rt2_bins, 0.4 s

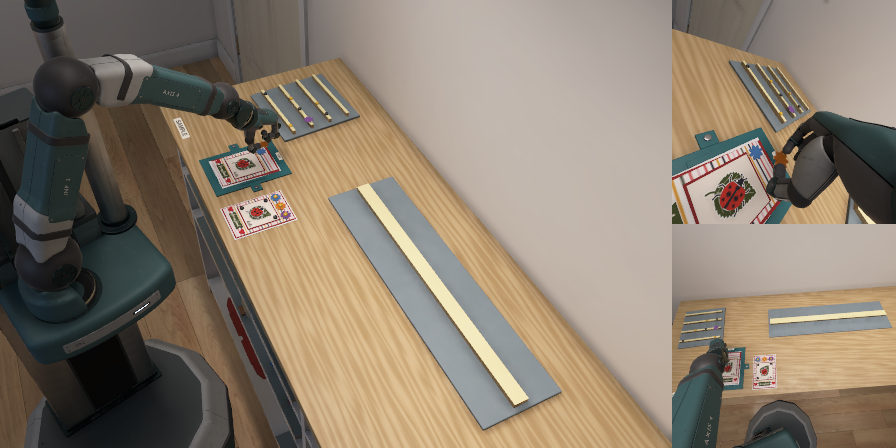R -29 555 48, 0 2 -100, -13 99 2, 9, tips 18 29 107, 18 63 108, 7 44 69. Base. Camera 995 -105 1063, -52 45 -73, 65 76 0

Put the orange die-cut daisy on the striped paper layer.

0 130 128 128 128 128 128 236 128 128 128 128 128 128 128 128 128 128 128 130
